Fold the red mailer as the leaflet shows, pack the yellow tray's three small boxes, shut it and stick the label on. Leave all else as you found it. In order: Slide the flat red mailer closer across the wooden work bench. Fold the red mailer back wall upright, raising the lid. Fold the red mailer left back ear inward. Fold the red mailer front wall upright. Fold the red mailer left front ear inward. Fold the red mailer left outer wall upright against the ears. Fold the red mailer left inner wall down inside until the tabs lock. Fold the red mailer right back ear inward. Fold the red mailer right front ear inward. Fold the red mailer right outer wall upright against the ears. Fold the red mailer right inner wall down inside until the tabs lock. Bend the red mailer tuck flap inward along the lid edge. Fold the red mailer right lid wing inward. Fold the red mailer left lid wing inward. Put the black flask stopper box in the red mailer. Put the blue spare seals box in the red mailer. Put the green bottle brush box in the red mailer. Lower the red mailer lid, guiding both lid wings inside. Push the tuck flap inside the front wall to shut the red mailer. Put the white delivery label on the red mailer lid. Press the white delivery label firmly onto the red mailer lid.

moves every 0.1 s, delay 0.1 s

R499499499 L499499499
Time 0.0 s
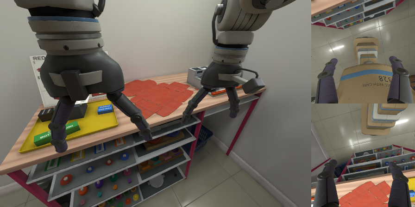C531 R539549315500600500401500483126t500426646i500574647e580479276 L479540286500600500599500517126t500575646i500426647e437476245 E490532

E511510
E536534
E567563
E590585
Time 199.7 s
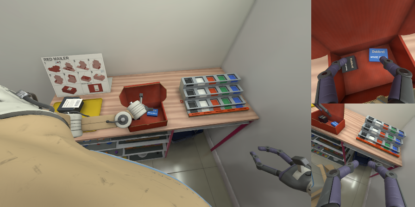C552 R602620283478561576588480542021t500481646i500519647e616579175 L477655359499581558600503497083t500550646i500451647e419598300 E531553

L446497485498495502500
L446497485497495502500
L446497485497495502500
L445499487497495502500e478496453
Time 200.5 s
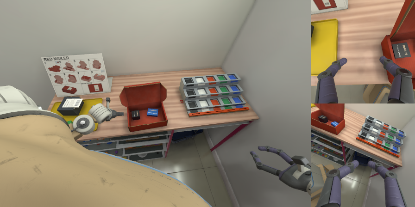C552 R602620284478562576588480542021t500481646i500519647e617579176 L432655348488586550599508511083t500550646i500451647e399594267 E531553

L441503493498494501500e511503475
L441503493497495500500e505500486
L443503493497495500500e497497495
L442503492498495499500e491493499
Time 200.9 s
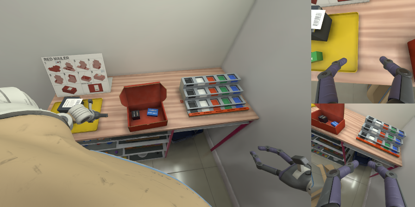C552 R602620284478562576588480542021t500481646i500519647e616579176 L411657346484587546598509517083t500550646i500451647e404596255 E531553

L443503492499495499500e486491500
L444502492499494499500e484489502
L445503492500494498500
L445503492501495498500
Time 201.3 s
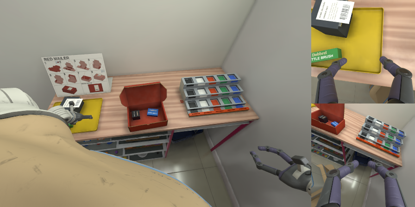C552 R602620284478562576588480542021t500481646i500519647e617579176 L385659342482589543596507525082t500550646i500451647e399592255 E531553

L444503492501495498500
L445503492502495499500
L444503492503495499500
L445503492504495499500
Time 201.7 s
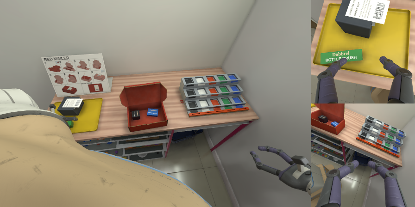C552 R602620284478562576588480542021t500481646i500519647e617579176 L361661339482588544595503532082t500550646i500451647e393587257 E531553

L449502492504495499500
L468501494502496500500
L487500497
hold
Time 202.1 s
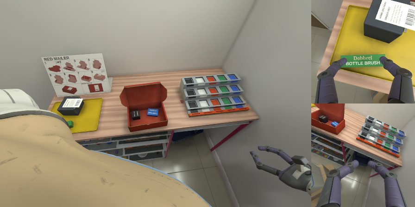C552 R603620284478562576588480542021t500481646i500519647e617579176 L344662337481587546593500538082t500550646i500451647e388583262 E531553

L501498499500500500500
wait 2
L501499499
hold
Lt500503500i500497500
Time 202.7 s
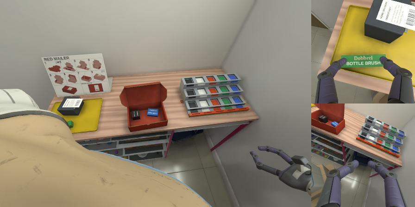C552 R602620284478562576588480542021t500481646i500519647e617579176 L344662337481587546593500538082t500550646i500451647e388583262 E531553

Lt500517499i500483499
Lt500535492i500464493
Lt500544484i500454485
Lt500535482i500462482
